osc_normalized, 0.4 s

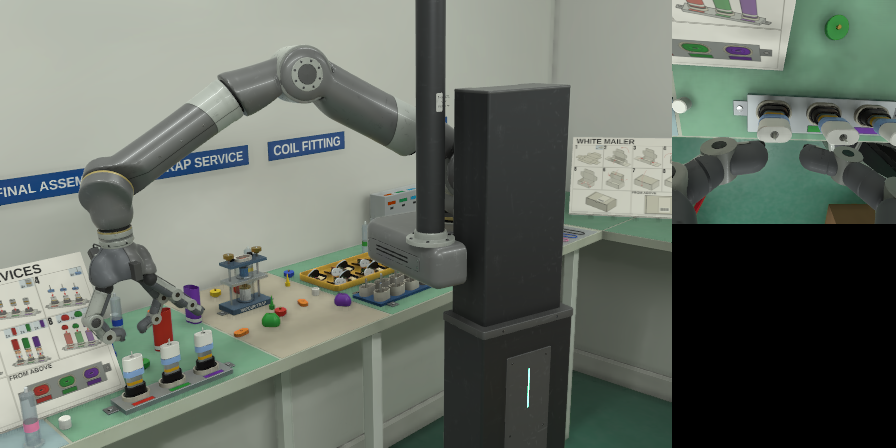R 159 667 930, 2 -6 -100, 26 -96 6, 25, tips 0 -25 158, 30 125 157, 0 23 160, -30 125 157. Base. Camera -1099 910 1434, 86 -46 -24, -48 -88 -3

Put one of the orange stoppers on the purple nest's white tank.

[0.412, -0.238, 0.162, -0.016, -0.039, 0.069, 0.68, 0.000, 0.000, 0.000, 0.000, 0.000, 0.000, 0.000, 0.000, 0.000, 0.000, 0.000, 0.000, 0.000, 0.000, 0.000]
